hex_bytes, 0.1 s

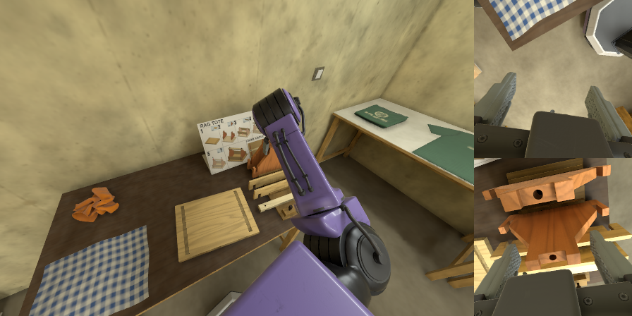R 192 534 618, 0 100 0, 93 0 36, 94. L -487 425 -107, 0 100 0, 98 0 -21, 94. Base. Head -38 44. Camera 725, 0 69 72, 100 0 0

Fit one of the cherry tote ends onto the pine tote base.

800800800800800800626800800800800800800000800800800800800
